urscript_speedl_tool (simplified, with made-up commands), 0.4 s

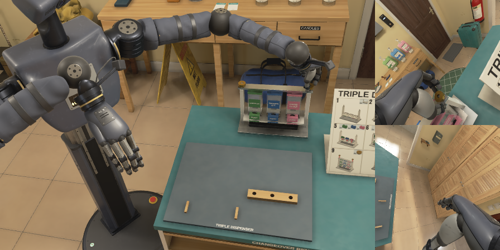R -235 678 624, 0 100 0, 64 0 -77, 96, tips 15 -12 123, 21 106 124, 4 106 125, -13 107 122, -28 104 102. L 335 909 1084, 1 100 -1, -61 0 -79, 30, tips 15 -24 124, 24 -70 125, 7 -69 125, -10 -40 66, -21 -39 60. Base. Camera 1123, -8 70 71, 99 12 0

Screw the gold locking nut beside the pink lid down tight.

right: speedl(in_tool([0.000, 0.000, 0.000, 0.00, 0.00, 0.00]), a=5)
right: rq_move(0)
right: set_thumb([0.000, 0.000, 0.000])
right: set_index([0.000, 0.000, 0.000])
right: set_middle([0.000, 0.000, 0.000])
right: set_ring([0.000, 0.000, 0.000])
right: set_little([0.000, 0.000, 0.000])
left: speedl(in_tool([0.003, -0.001, -0.001, 0.00, 0.00, -1.40]), a=5)
left: rq_move(197)
left: set_thumb([0.001, -0.010, 0.000])
left: set_index([0.000, 0.013, 0.000])
left: set_middle([0.000, 0.009, -0.001])
left: set_ring([0.000, 0.000, 0.000])
left: set_little([0.000, 0.000, 0.000])
set_base([0.000, 0.000, 0.000])
